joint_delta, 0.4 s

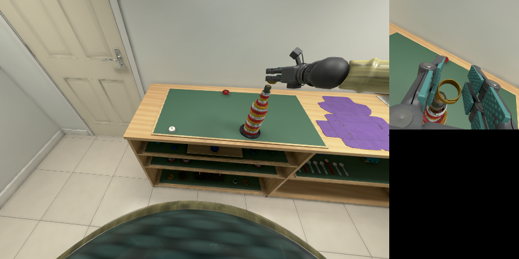R joints 149 62 32 127 45 33 76, 761 -285 370, 85 24 -46, 27 -96 1, 39. Torso joints 661. Base. Camera 128 5 688, 67 6 -74, 8 -100 0

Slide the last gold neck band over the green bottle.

R495504501512493495499499 B500500500
